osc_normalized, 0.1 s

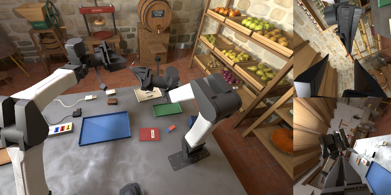R 441 -157 289, 43 89 17, 50 -8 -86, 5. L 443 -121 315, -2 -100 0, 64 -2 -77, 75. Camera -85 -28 646, 65 -25 -72, -35 -94 0

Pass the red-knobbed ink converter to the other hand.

[-0.007, 0.007, 0.014, -0.013, -0.038, 0.008, 0.95, 0.001, -0.011, 0.002, 0.000, 0.000, 0.000, -1.00]
